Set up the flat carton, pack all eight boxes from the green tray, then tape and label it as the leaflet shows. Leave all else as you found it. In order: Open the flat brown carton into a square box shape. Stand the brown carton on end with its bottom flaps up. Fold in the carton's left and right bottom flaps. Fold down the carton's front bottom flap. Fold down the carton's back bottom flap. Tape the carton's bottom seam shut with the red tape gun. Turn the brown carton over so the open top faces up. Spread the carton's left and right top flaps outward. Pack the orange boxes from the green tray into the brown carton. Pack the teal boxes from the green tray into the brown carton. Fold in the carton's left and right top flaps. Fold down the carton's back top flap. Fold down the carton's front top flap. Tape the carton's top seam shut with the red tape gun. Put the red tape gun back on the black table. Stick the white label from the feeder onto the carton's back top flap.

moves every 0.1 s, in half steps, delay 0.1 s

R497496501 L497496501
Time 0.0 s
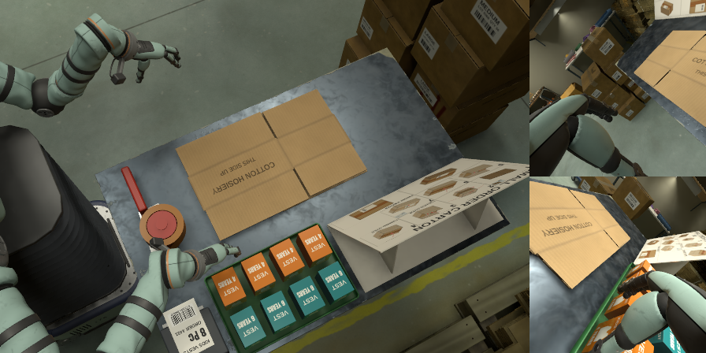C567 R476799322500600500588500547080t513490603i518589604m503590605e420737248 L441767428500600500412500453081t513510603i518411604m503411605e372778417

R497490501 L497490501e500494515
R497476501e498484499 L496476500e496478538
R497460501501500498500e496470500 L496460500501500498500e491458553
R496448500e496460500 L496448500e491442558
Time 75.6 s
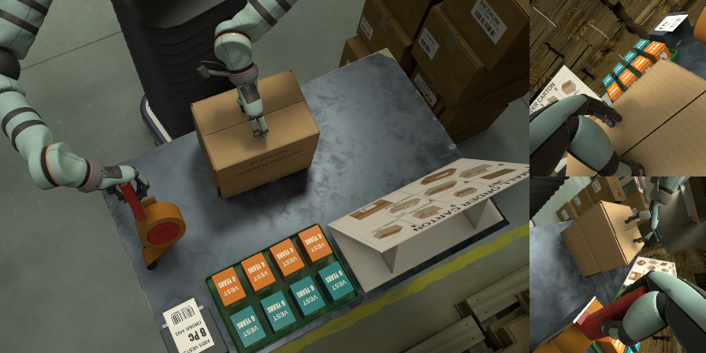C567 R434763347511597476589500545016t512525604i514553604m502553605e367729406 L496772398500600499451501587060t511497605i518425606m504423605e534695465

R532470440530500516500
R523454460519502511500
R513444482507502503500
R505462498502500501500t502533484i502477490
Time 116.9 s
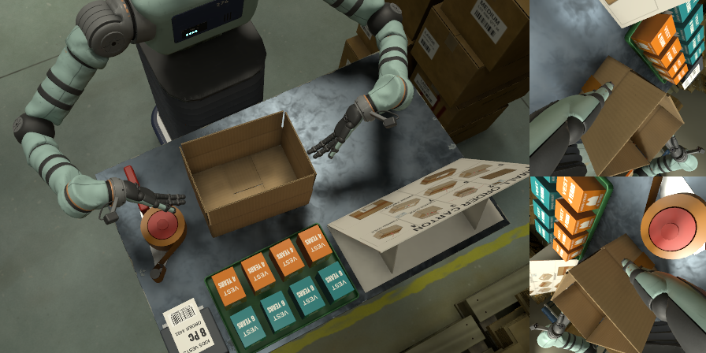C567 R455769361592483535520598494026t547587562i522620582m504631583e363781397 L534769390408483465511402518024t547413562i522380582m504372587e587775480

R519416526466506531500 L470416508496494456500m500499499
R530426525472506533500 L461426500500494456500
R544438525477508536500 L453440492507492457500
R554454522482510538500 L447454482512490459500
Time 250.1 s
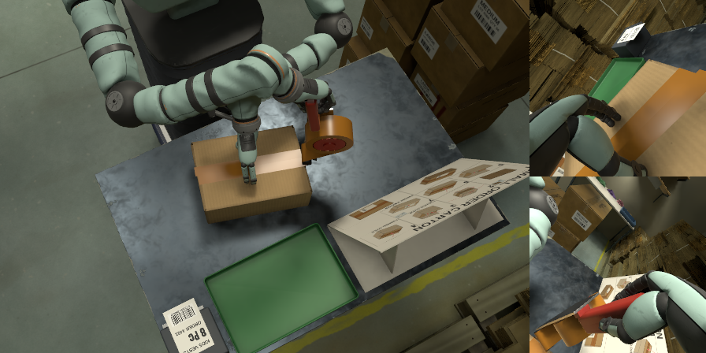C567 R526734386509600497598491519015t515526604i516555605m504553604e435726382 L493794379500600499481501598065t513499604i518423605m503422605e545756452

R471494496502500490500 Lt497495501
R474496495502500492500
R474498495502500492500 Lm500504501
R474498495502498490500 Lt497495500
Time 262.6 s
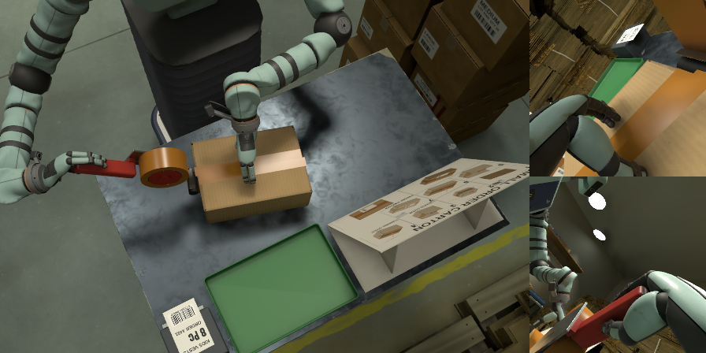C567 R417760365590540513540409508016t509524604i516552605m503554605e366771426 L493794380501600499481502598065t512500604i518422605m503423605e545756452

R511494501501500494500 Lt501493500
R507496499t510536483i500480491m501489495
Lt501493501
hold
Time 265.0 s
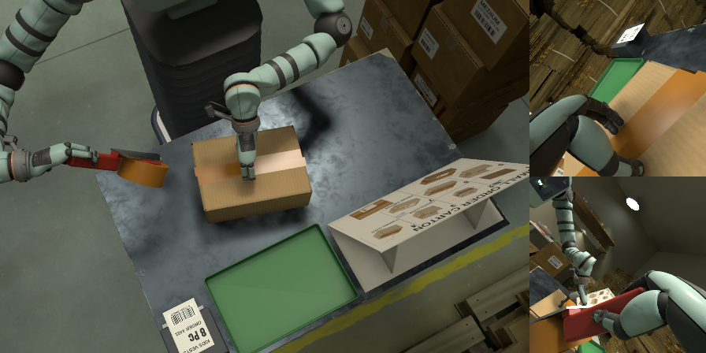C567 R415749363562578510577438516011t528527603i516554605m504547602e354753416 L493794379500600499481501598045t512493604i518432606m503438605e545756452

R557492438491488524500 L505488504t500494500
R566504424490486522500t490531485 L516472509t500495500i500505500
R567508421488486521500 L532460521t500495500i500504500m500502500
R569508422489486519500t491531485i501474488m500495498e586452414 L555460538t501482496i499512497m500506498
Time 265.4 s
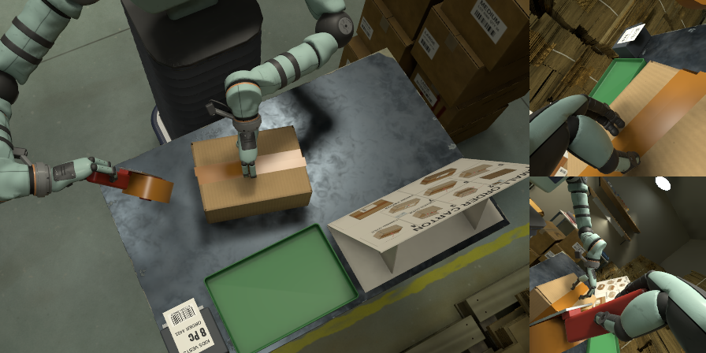C567 R427750348543590510585456527013t523527604i516555605m504550604e365741397 L495791380500600499481501598033t513485604i518438605m503439605e549755454

R570508424489486519500m501493497e600450416 L573466551t500499500i500501500m500500501
R571510422488484521500e615440423 L582470555t500503500i500497500m500498500
R568512423488486521500m501489495 L585474554
R554514441491490516500 L572480544501500498500m500498500
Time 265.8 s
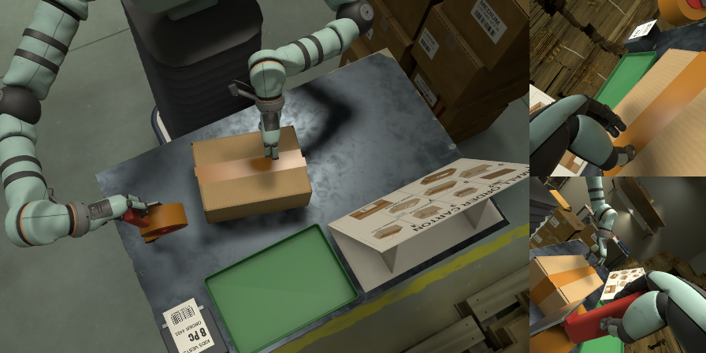C567 R439753333529595508587470539016t514526604i517555605m504554605e382732384 L509784389500600499481502598025t513479604i518442605m503441605e560754462

R534518465493492510500 L554484536
R508518502488496503500i499477489 L528488521
R487516538480500495500t506534483 L507494510
R465512567471500487500
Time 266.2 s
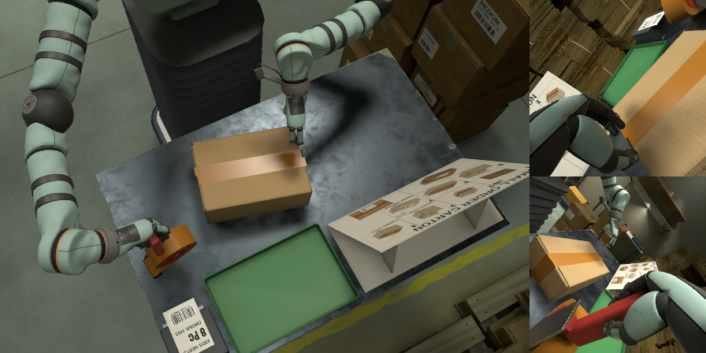C567 R447758325521598500587481546016t509525604i518553605m504555605e390729381 L521781396501600499481501598030t513482604i518439605m503439605e570751471

R455510589462500482500e374584578
R455514598458500481500e383582596
R458522597459500479500t508534483e401574606
R462534593461500480500e419572615
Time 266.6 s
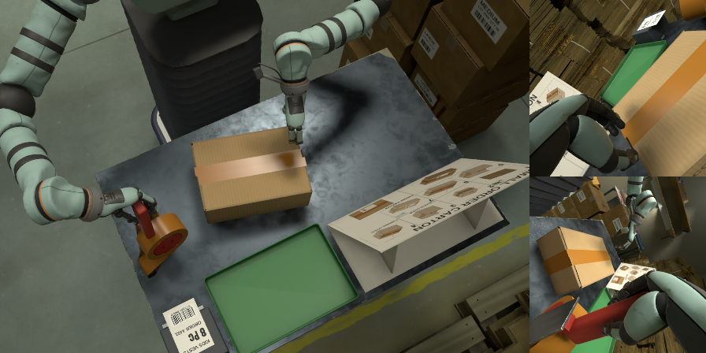C567 R437762342532590472585485551016t508525604i519552605m505556605e364747401 L520781396501600499481501598030t513482604i518439605m503439605e570751471

R463544586460502482500e436570625 L504498502e503494497
R461556579460502482500t511534484i498479490m499485494e453572635
R463564575461502480500t514534483i498480490e474570642
R466574568462502482500e492564642
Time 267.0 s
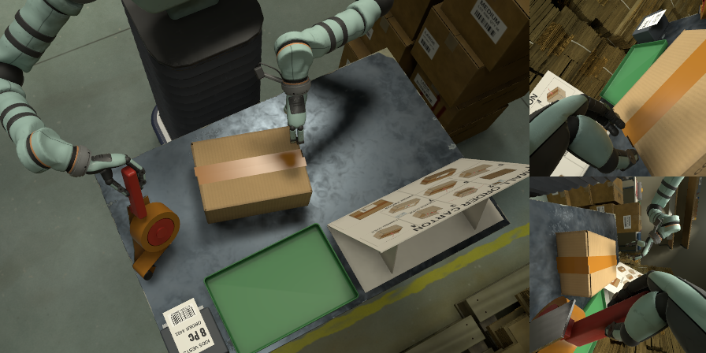C567 R429772359543572445584490553016t505525604i518551604m504556605e353762430 L521781397501600499481501598030t513482604i518439605m503439605e570750471

R472582560464502483500
R478592552471502487500t516535483i499481491
R480598544479502493500
R485600533486502498500t518535482
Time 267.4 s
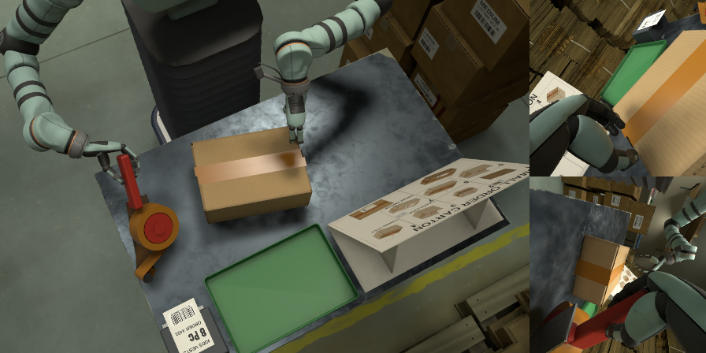C567 R424788369548551429584495554016t505525604i518550604m503556605e355770452 L521781397501600499481501598030t513482604i518439605m503439605e570751471

R491600524494502499500
R495590515497502501500
R498570510
R500540504t513536481i498479489m501488494
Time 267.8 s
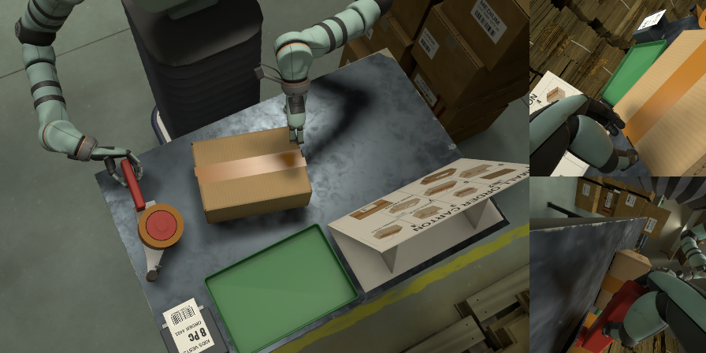C567 R421811375547543423586499552016t511524604i519552605m503554605e362776463 L521781396501600499481501598030t513482604i518439605m503439605e570751471

hold
Rt509535482m501490496
R499494502502500501500
Rt505535482i502479490m500492497
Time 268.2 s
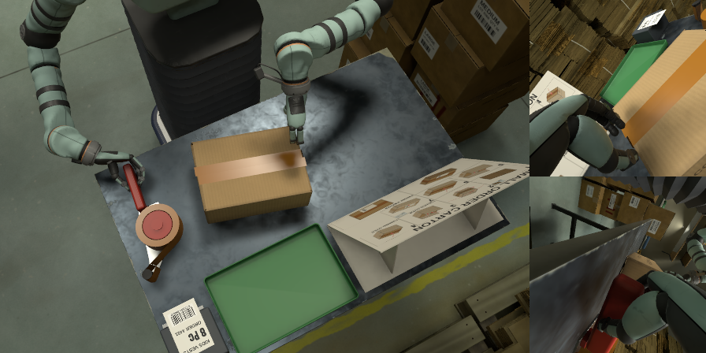C567 R421815375547544423585499552015t517524604i515553604m504551603e363776463 L521781396501600499481501598030t513482604i518439605m503439605e570751471

R499496502501500503500t503527489i502484494m500494498
R502500501t501510497i500494498m500498499
R502504501t500499500i499500500m500500499
R501504503i499501500m500500499e510506502
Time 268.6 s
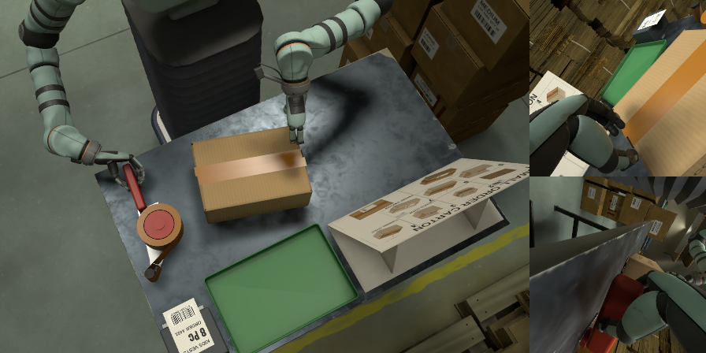C567 R421816375546545423585501552017t516523605i516553605m504553604e362776462 L521781396501600499481501598030t513482604i518439605m503439605e570751471

R499502502t501499500i499502500m500501500
R499502502t502499500i499502500m500502500
R498498504t501494500i499506500m500506501
R497482505t498491499i501509500m500511501
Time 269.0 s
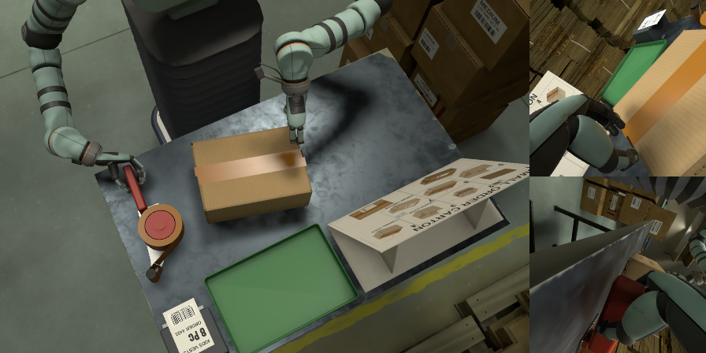C567 R421817375546545424586500552021t517521605i515555605m504554604e364777463 L521781397501600499481501598030t513482604i518439605m503439605e570750471

R497462505t497494499i502507500m500508501
R499438506501502498500t496497500m500504501
R500424504503504495500t497500500i502501500
R502432496507508490500
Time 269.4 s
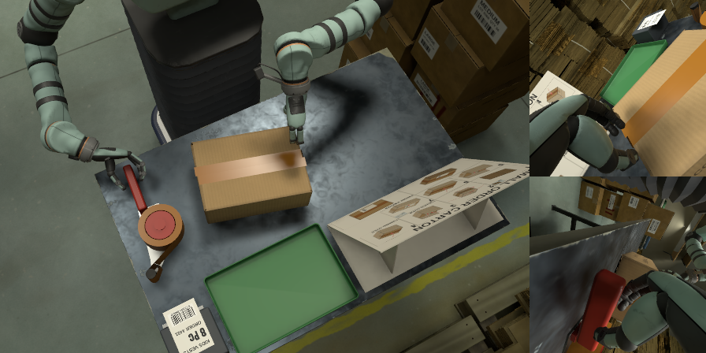C567 R421809376546545424586499551037t515514604i516563605m503564605e361775464 L521781396501600499481501598030t513482604i518439605m503439605e570751471

R508450484512514483500
R512466475514520480500
R514476469517522477500
R515480467517522477500
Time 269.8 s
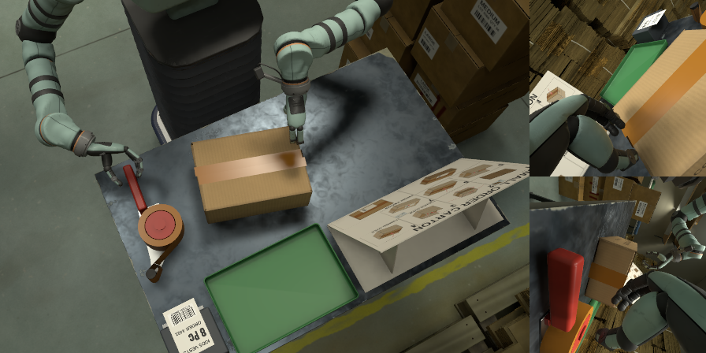C567 R422798372543547423590486542036t513514604i517563605m503563605e361775464 L521781396501600499481501598030t513482604i518439605m503439605e570751471

R515480467517522477500
R515482467519524478500e540524490
R515482467519524478500
R515482467518522475500
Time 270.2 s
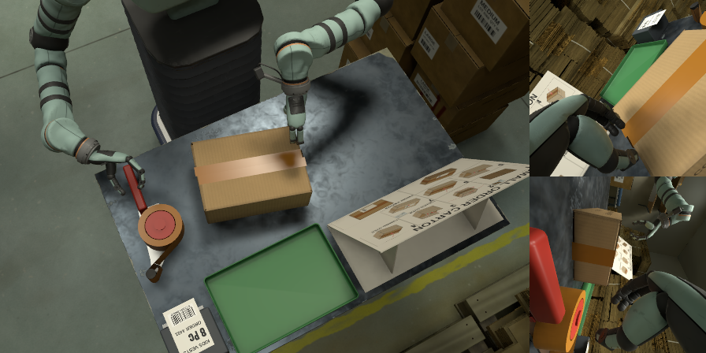C567 R426794363537552423591463519036t513514604i517563605m503563605e371781460 L521781396501600499481501598030t513482604i518439605m503439605e570750471

R513482466517522477500
R513482466519524478500
R515480467519524478500
R514480469517522477500
